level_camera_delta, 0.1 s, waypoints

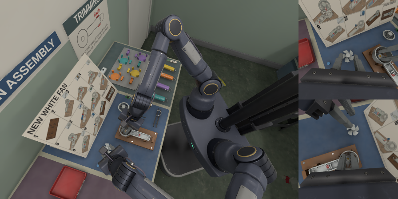R -40 710 202, -30 90 -31, -86 -12 50, 15. L -115 704 102, -44 77 47, 73 0 68, 34. Base. Camera 773, 11 87 48, 99 -12 0

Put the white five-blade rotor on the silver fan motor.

R500509500498499500495 L500499500500500500500 B500501500
